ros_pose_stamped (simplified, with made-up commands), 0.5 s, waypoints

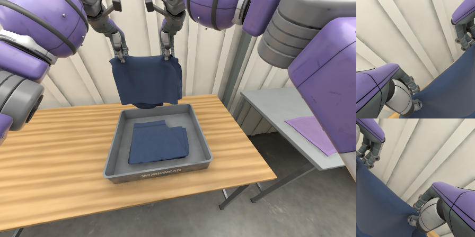R 687 -48 1204, 0 0 -100, 98 19 0, 1, tips 21 43 123, 22 61 126, 4 56 125, -12 52 122. L 687 127 1204, 0 -1 -100, -99 11 0, 3, tips 16 -39 123, 24 -57 125, 4 -57 125, -12 -53 122. Base. Head -9 43. Camera 154 -12 1356, 72 -11 -68, -15 -99 0
right_pose: {position: {x: 0.6872, y: -0.0485, z: 1.2040}, orientation: {x: 0.638, y: 0.770, z: 0.001, w: 0.002}}
right_gripper: {position: 0.0006}
right_thumb: {thumb_x: 0.0211, thumb_y: 0.0430, thumb_z: 0.1228}
right_index: {index_x: 0.0216, index_y: 0.0610, index_z: 0.1262}
right_middle: {middle_x: 0.0039, middle_y: 0.0562, middle_z: 0.1246}
right_ring: {ring_x: -0.0123, ring_y: 0.0518, ring_z: 0.1218}
left_pose: {position: {x: 0.6869, y: 0.1268, z: 1.2040}, orientation: {x: 0.666, y: -0.746, z: 0.001, w: 0.004}}
left_gripper: {position: 0.0032}
left_thumb: {thumb_x: 0.0155, thumb_y: -0.0391, thumb_z: 0.1235}
left_index: {index_x: 0.0237, index_y: -0.0571, index_z: 0.1255}
left_middle: {middle_x: 0.0044, middle_y: -0.0574, middle_z: 0.1250}
left_ring: {ring_x: -0.0124, ring_y: -0.0526, ring_z: 0.1220}
base: {forward: 0.0000, left: 0.0000, turn_left: 0.000}
head: {pan: -0.151, tilt: 0.752}

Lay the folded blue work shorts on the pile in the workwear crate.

right_pose: {position: {x: 0.6869, y: -0.0483, z: 1.1032}, orientation: {x: 0.638, y: 0.770, z: 0.000, w: 0.000}}
right_gripper: {position: 0.0000}
right_thumb: {thumb_x: 0.0194, thumb_y: 0.0687, thumb_z: 0.1096}
right_index: {index_x: 0.0199, index_y: 0.0388, index_z: 0.1171}
right_middle: {middle_x: 0.0044, middle_y: 0.0488, middle_z: 0.1209}
left_pose: {position: {x: 0.6873, y: 0.1271, z: 1.1032}, orientation: {x: 0.665, y: -0.746, z: 0.001, w: 0.005}}
left_gripper: {position: 0.0000}
left_thumb: {thumb_x: 0.0187, thumb_y: -0.0677, thumb_z: 0.1091}
left_index: {index_x: 0.0195, index_y: -0.0393, index_z: 0.1174}
left_middle: {middle_x: 0.0043, middle_y: -0.0485, middle_z: 0.1206}
left_ring: {ring_x: -0.0122, ring_y: -0.0518, ring_z: 0.1217}
base: {forward: 0.0001, left: 0.0002, turn_left: 0.000}
head: {pan: -0.154, tilt: 0.752}
